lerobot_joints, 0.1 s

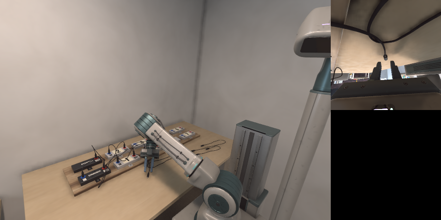R joints 73 64 -46 87 51 103 -3, 58 -445 35, 52 56 -65, -73 68 0, 26. Torso joints 514. Base. Camera 504 187 646, -63 -72 -30, -76 65 4
{"j1.pos": 73.0, "j2.pos": 63.9, "j3.pos": -46.3, "j4.pos": 86.6, "j5.pos": 50.6, "j6.pos": 103.0, "j7.pos": -3.1, "grip.pos": 23, "t1.pos": 514.5, "forward.pos": 0.0, "left.pos": 0.0, "turn_left.pos": 0.0}

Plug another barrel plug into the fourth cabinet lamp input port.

{"j1.pos": 73.0, "j2.pos": 64.8, "j3.pos": -45.7, "j4.pos": 86.9, "j5.pos": 51.2, "j6.pos": 101.9, "j7.pos": -3.5, "grip.pos": 23, "t1.pos": 514.5, "forward.pos": 0.1, "left.pos": 0.0, "turn_left.pos": 0.0}
